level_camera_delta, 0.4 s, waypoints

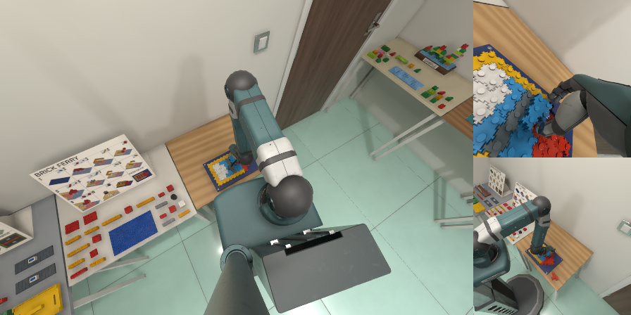R -11 945 447, 4 100 4, -42 -2 91, 59, tips 15 9 124, 21 82 125, 4 83 125. Base. Camera 994, 0 91 42, 100 0 0

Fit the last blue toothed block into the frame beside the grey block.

R497478459486501499499t500502500i500500500m500500500 B500500500
